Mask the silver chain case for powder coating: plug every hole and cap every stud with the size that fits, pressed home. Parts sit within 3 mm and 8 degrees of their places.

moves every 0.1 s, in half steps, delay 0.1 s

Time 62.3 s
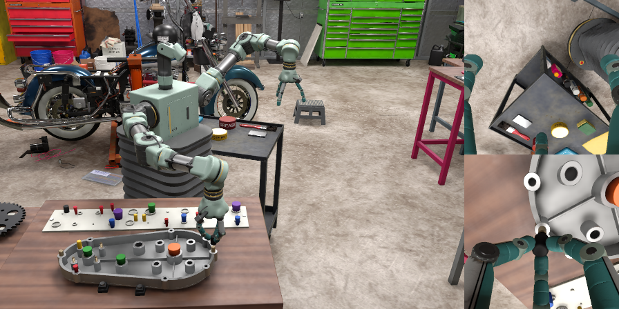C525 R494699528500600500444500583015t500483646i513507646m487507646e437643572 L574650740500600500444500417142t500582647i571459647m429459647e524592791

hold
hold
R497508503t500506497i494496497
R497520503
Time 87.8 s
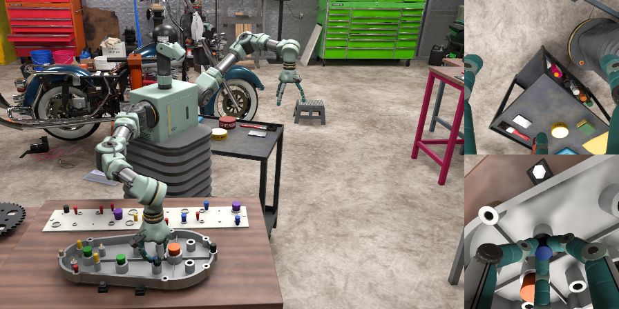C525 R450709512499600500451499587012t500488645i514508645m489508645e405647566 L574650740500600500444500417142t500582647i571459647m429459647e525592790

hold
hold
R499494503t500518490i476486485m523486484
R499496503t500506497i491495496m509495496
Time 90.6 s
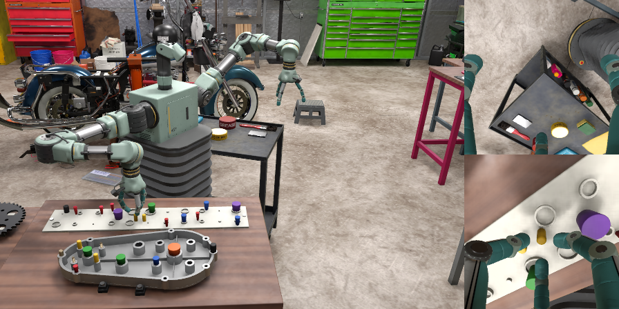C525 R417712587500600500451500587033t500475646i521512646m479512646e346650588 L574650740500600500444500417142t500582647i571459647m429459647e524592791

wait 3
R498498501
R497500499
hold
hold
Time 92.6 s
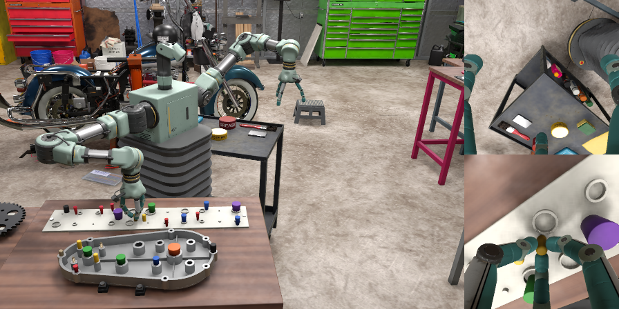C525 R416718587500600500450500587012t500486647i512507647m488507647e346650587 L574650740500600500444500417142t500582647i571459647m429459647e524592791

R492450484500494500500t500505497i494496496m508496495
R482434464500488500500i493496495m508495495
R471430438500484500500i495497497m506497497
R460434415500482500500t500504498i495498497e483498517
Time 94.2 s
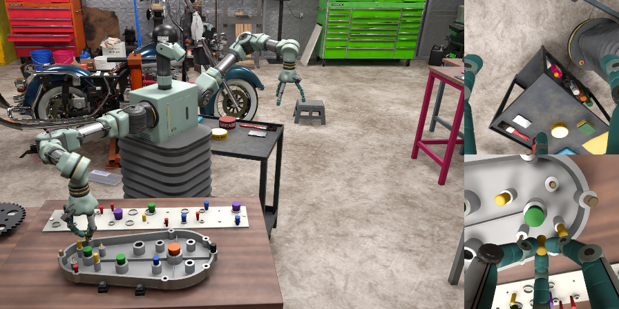C525 R390698527500600501424500565009t500487646i511507646m489506646e350646584 L574649740500600500444500417142t500582647i571459647m429459647e525592791

R470502436498488501500
R482506462
R490504484
hold
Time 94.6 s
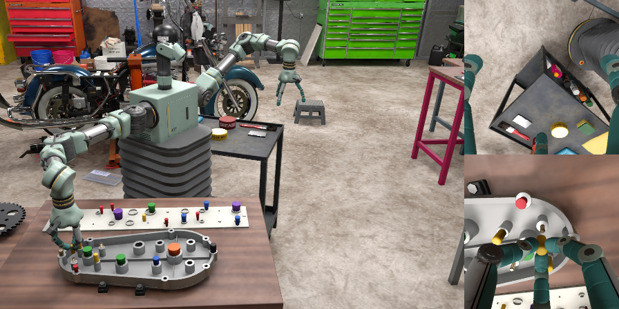C525 R384699514500600501419500559009t500487646i511507646m489506646e359647579 L574649740500600500444500417142t500582647i571459647m429459647e524592791

R499498503
R500498504498500501500
hold
hold
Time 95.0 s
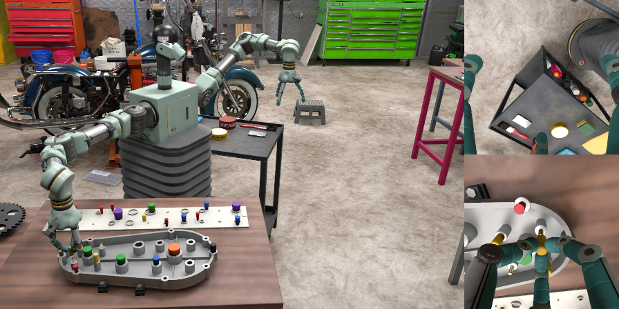C525 R384700513500600500419500559009t500487646i511507646m489506646e359647579 L574649740500600500444500417142t500582647i571459647m429459647e524592791

R501504504
R500512504
R500520506
R500520504
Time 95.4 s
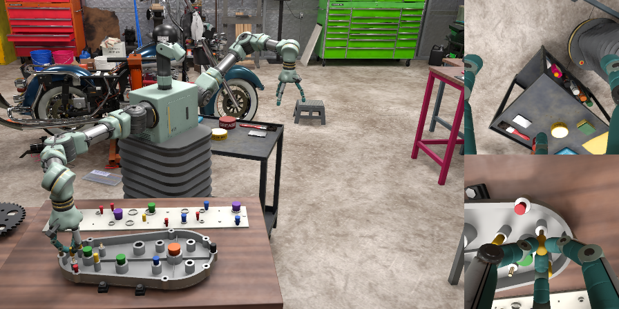C525 R384701513500600500419500559009t500487646i511507646m489506646e359647579 L574650740500600500444500417142t500582647i571459647m429459647e524592791

R500514504
hold
hold
hold
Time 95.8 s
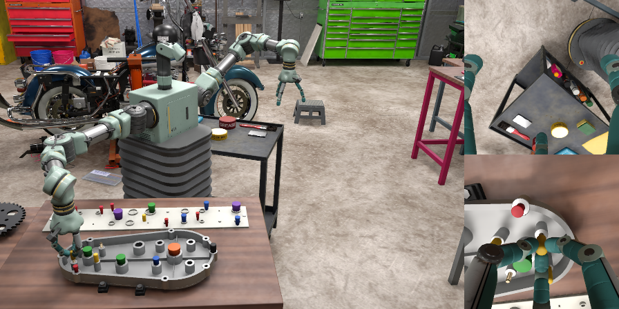C525 R384704513500600500419500559009t500487646i511507646m489506646e358647579 L574649740500600500444500417142t500582647i571459647m429459647e524592791

hold
hold
hold
R500494504
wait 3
R501508504t500504498i495497498m506497497
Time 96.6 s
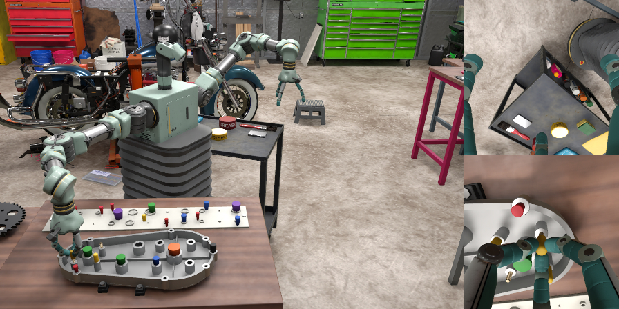C525 R384704513500600500419500559009t500487646i511507646m489506646e358647579 L574649740500600500444500417142t500582647i571459647m429459647e524592791

R501518504t500501499i498499499m502499499
R500518504t500499500i501500500m499500500
R499508503t500498500i502501500m498501500
R499488503t500498500i502501500m498501500
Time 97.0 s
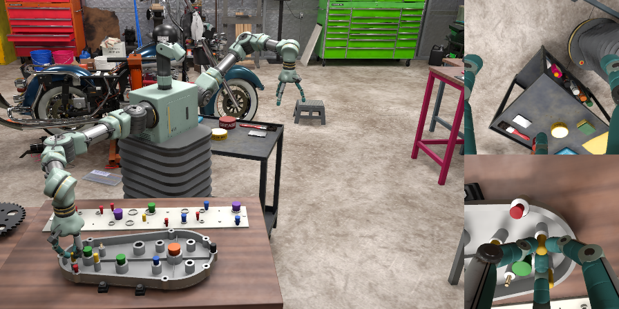C525 R384706513500600500419500559011t500486646i512507646m489506647e358647579 L574649740500600500444500417142t500582647i571459647m429459647e524592791

R499476503m498501500
R500476504m497502500
R500484504t500499500
Ri501501500
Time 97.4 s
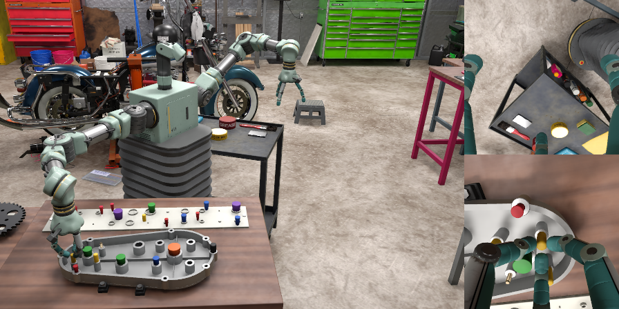C525 R384704513500600500419500559015t500484646i514508646m487508647e358647579 L574649740500600500444500417142t500582647i571459647m429459647e524592791

Rt500499500
hold
Rt500503501i497498501m504498500
R500490500
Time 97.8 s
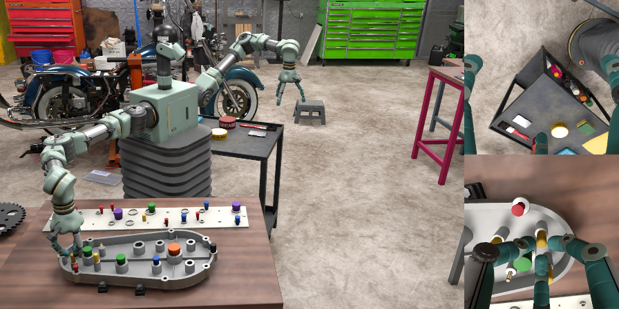C525 R384704513500600500419500559018t500483646i514509646m485509647e358647579 L574649740500600500444500417142t500582647i571459647m429459647e524592791

R500484500t500504500i496498500m504497500
Rt500505500i495497500m505497500
Rt500505500i495497500
R499498503t500505500i495497500m505497500
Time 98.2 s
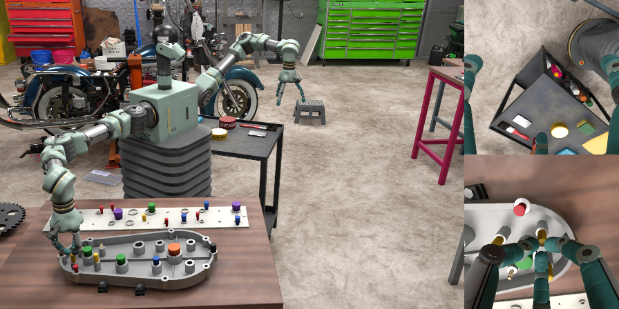C525 R384702513500600500419500559007t500489647i510506647m490506647e359647579 L574649740500600500444500417142t500582647i571459647m429459647e524592791

R499500503t500505500i495497500m505497500
R499502503i497498499m503498499
R499502503t500508496i490494494m510495494
R499510503t500506497i493496496m506496496
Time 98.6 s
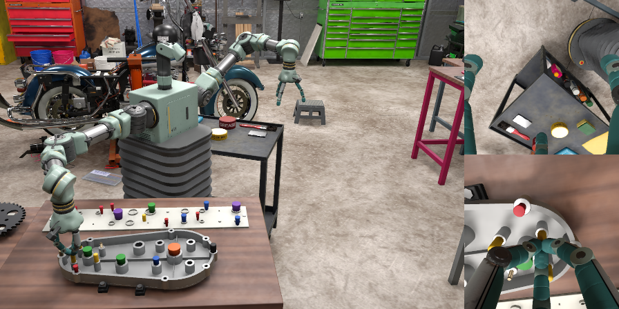C525 R384703513500600500419500559000t500492648i507504648m493504648e359647579 L574649740500600500444500417142t500582647i571459647m429459647e524592791

R499518503m506497497
R497530503
R498540501t500507497i490494495m508495496
R497542497m509495496
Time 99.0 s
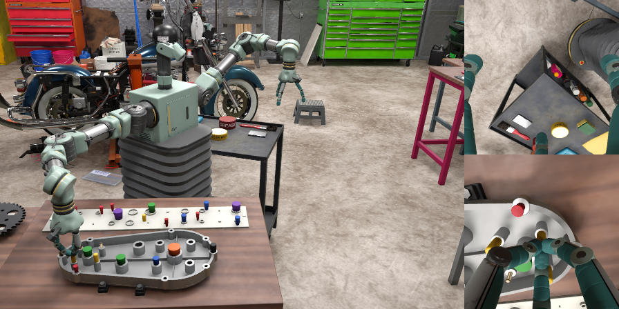C525 R384704513500600499419501559000t500493647i507504647m494504647e359647579 L574650741500600500444500417142t500582647i571459647m429459647e525592791

Rt500508497i489493494m510494495
Rt500508496i487493493m511493494
Rt500509495i486492492m512493493
Rt500510495i485491491m513492492
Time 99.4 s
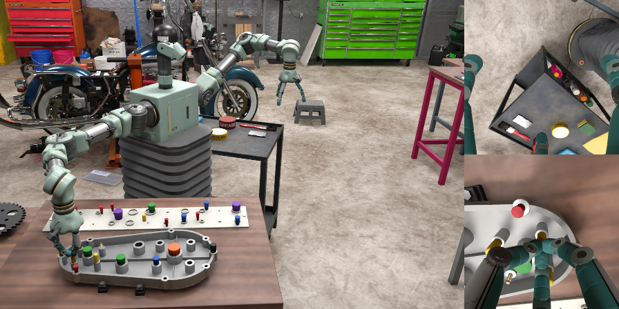C525 R384704513501600498419502559000t500494646i507504647m494504647e359647579 L574650742500600500444500417142t500582647i571459647m429459647e525592790

R497534499t500507497i488493494m510494495
R499508498t500501499i495497497m503498497
R499482498t500488500i508505499m491505499
R499464498t500480500i516510499m483510500
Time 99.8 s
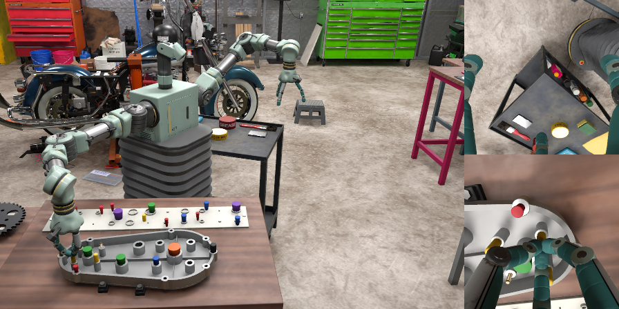C525 R384704513500600499419501559000t500493646i507504647m493504646e359647579 L574650741500600500444500417142t500582647i571459647m429459647e525592790

R498450501i518510500m483510501
R498446507t500488500i513507501
R497450510
R499464509i502501500
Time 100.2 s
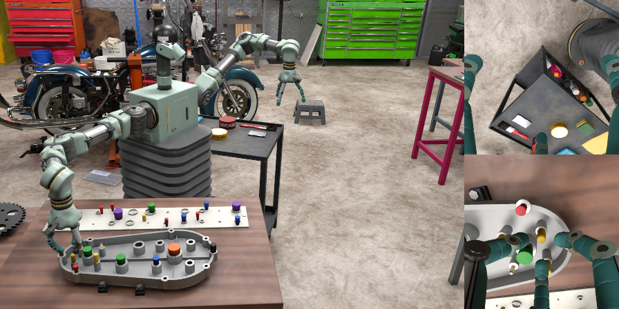C525 R384697512500600500419500559038t500473646i523513646m477514647e359647578 L574649740500600500444500417142t500582647i571459647m429459647e524592791

hold
hold
hold
hold
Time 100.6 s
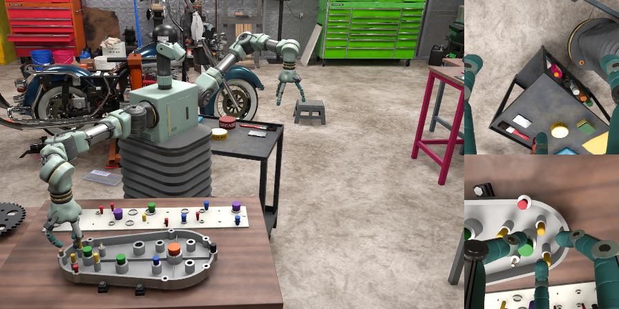C525 R384694513500600500419500559041t500472646i524514646m476514647e360646578 L574650740500600500444500417142t500582647i571459647m429459647e524592791

hold
R500496504
B497503495
B490513481
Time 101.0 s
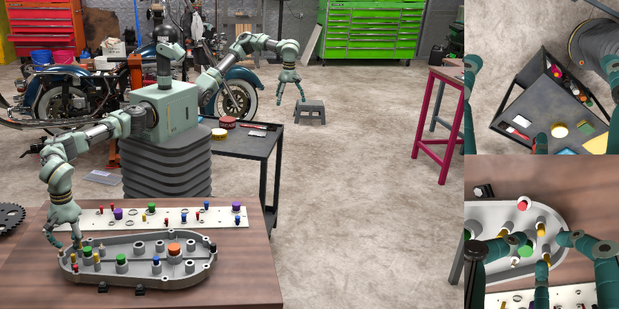C525 R384694513500600500419500559041t500472646i524514646m476514647e360646578 L574649740500600500444500417142t500582647i571459647m429459647e524592791

B482524464
B477530456
B479527461
B487516477
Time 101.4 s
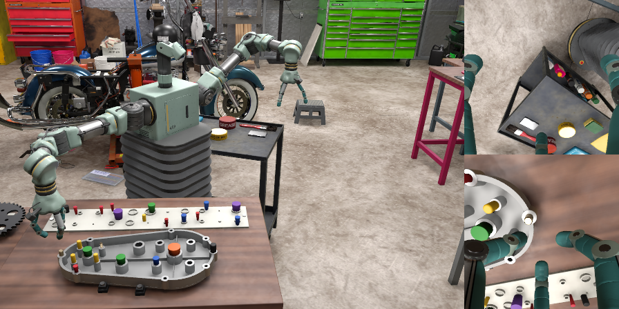C525 R364694530500600500425500567041t500472646i524514646m476514647e348646595 L576649737500600500436500423142t500582647i571459647m429459647e530593793

hold
hold
hold
hold
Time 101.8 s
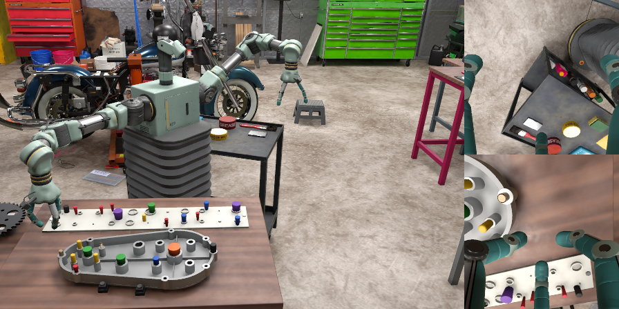C525 R360694535500600500427500568041t500472646i525514646m476514647e344646603 L577650737500600500434500425142t500582647i571459647m429459647e534592793

hold
hold
hold
hold
